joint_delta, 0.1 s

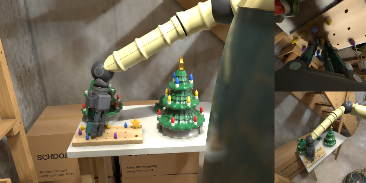R joints 104 14 57 84 -55 -52 -58, 785 115 44, -10 29 -95, -94 -35 0, 20. Torso joints 620. Base. Camera -21 276 504, 85 -37 -36, -42 -91 -6

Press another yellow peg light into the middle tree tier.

R499500499499500501499480
